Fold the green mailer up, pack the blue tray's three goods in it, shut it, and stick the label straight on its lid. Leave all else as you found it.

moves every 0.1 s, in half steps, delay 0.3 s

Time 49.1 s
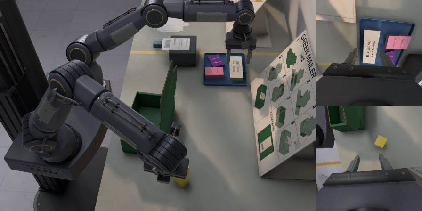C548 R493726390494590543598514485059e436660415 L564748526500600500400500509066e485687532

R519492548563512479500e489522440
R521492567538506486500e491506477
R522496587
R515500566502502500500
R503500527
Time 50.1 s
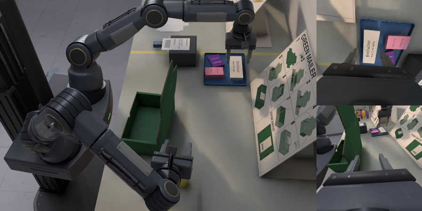C548 R502724413519534592598500479059e435666398 L564748526500600500400500509066e486687532

R498498498
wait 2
R498498502
hold
L496504504498500500497
L493522511
L492534515
L495536509
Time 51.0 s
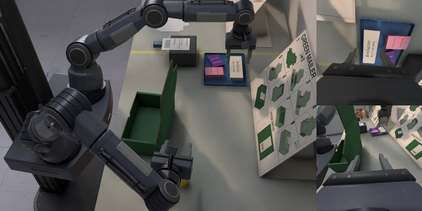C548 R502724413519534592598500479059e435666398 L564748526500600500400500509066e486687532

L498528502
L498516500
hold
L498500502
L498498502500500500496
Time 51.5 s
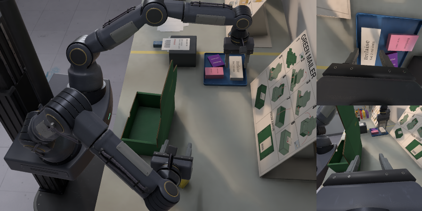C548 R502724413519534592598500479059e435666398 L563755528500600500400500509063e485687534

hold
L498498500
hold
L498498500500500500496
hold
L498500500500500500496
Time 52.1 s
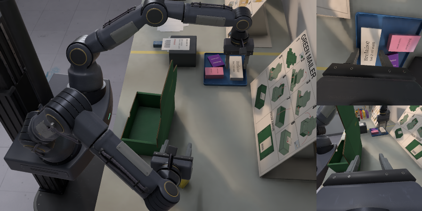C548 R502724413519534592598500479059e435666398 L563756528500600500400500509059e485687534

hold
L498498502500500500496
hold
L498498502500500500496
hold
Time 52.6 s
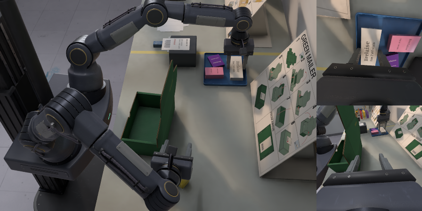C548 R502724413519534592598500479059e435666398 L564756528500600500400500509051e486688534

hold
L498460496
L495420493
L481392494500502500500
L462390496
L438410493500502500500e443422502
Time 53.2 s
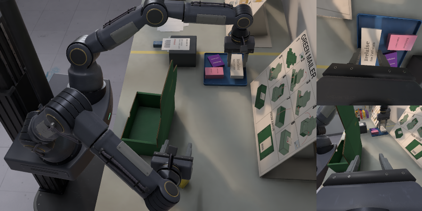C548 R502724413519534592598500479059e435666398 L564751528500600500400500509049e485687533

L415440490500504500500e421406507
L395468488500504500500
L383488487500504500500
L373496485
L371500485500504502500
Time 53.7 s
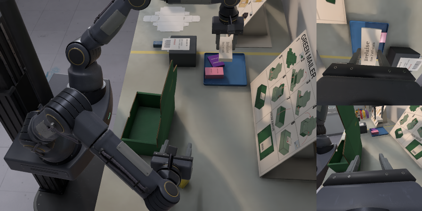C548 R502724413519534592598500479059e435665398 L548728526501600500401501512049e472669534

L371500485
L371500483500504502500
L378500478500504502500
L387502469500504502500
L395504452500504502500
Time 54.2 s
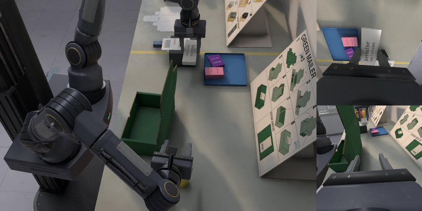C548 R502724413519534592598500479059e435666398 L513728522501600500401501515049e443651544

L407506435500504502500
L419508412500504502500
L433510396500504502500
L446512387
L457512384500502500500
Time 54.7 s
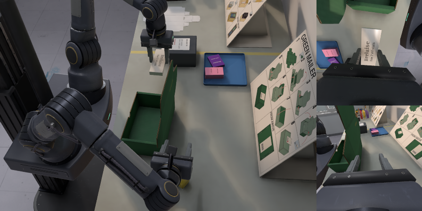C548 R502724413519534592598500479059e435666398 L485729509501600499402501519049e424648554

L469512382
L481510383
L489512386e538504410
L494516395e532508411
L495536421e528512427
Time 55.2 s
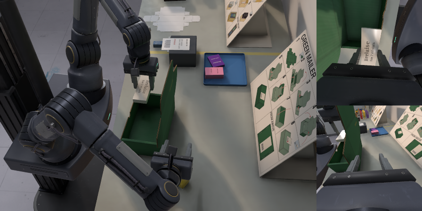C548 R502724413519534592598500479059e435666398 L473732477500600500402500521049e432647542

L497560457
L500580484
L500586498
L500564502
L500536504
